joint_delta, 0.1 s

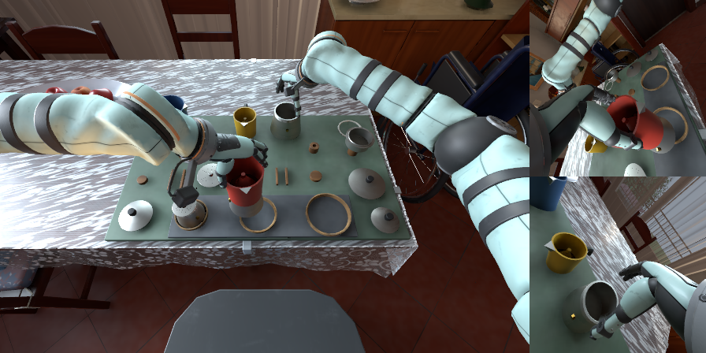R joints 76 33 -56 69 75 -70 44, 664 -64 885, 0 0 -100, 90 43 0, 81, tips 13 -14 101, 18 93 102, 3 94 103. L joints 80 60 -64 136 83 -71 58, 385 43 955, 5 -2 -100, -50 86 -4, 75, tips 16 2 105, 17 -86 105, 4 -84 106. Torso joints 211. Head 0 49. Camera 155 1 1318, 52 0 -85, 0 -100 0

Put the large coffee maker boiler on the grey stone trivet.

R500500500500500500500500t500500500i500500500m500500500 L498453481516449469568485t500467498i498525503m501512500
